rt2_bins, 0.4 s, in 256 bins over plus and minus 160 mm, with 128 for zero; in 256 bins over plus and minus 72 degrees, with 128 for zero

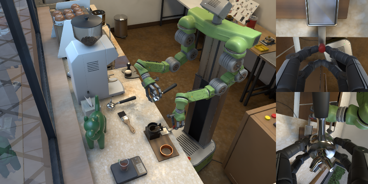R 494 -39 209, 14 83 -54, -1 55 84, 54, tips 20 -36 146, 18 35 146, -18 33 146, -18 -35 146. L 436 133 36, 0 0 -100, -34 -94 0, 10, tips 18 12 146, 18 -13 146, -18 -5 145, -18 5 146. Base. Camera 1384 810 1321, -49 -57 -66, -77 64 2

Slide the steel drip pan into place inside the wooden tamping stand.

0 124 129 130 153 128 128 175 128 128 128 128 128 127 128 128 128 128 128 127 156 114 128 128 128 128 255 128 128 128 128 128 128 128 128 128 128 128 128 128 128 128
